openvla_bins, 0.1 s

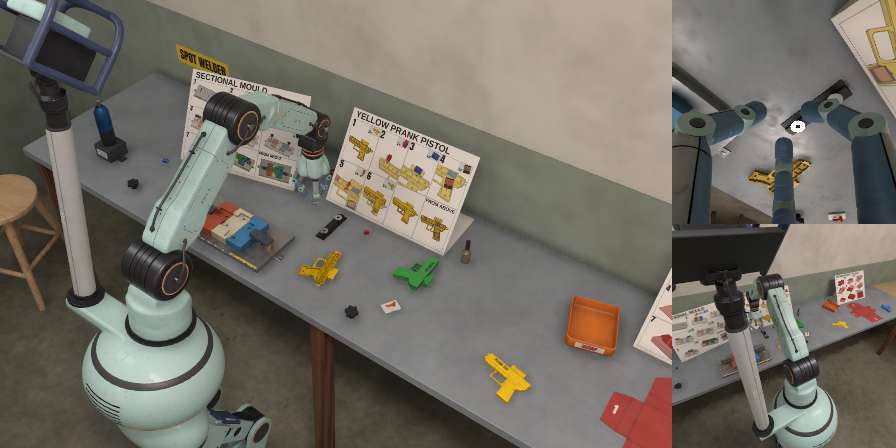R -67 -87 2051, -2 73 68, 94 24 -23, 36, tips 0 -26 146, 23 12 146, -22 13 147. Base. Camera 1444, 0 -73 -68

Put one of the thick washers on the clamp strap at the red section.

147 132 130 128 143 141 64 128 128 128 128 128 128 128 128 128 128 128 128
